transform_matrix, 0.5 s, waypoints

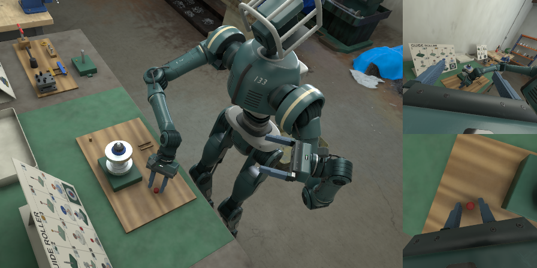R 510 40 42, 37 22 -90, 52 -85 0, 38. L 328 307 423, 62 -78 -7, -78 -62 6, 110. Base. Camera 918 606 1095, -50 -48 -72, -79 59 15
right matrix: 0.769 0.519 0.373 0.510 0.469 -0.855 0.224 0.040 0.435 0.003 -0.900 0.042; gripper: 0.038
left matrix: 0.094 -0.781 0.618 0.328 -0.015 -0.622 -0.783 0.307 0.995 0.064 -0.070 0.423; gripper: 0.110
base: 0.000 0.000 0.000

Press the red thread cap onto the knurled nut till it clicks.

right matrix: 0.768 0.520 0.375 0.511 0.469 -0.854 0.225 0.040 0.437 0.003 -0.900 0.027
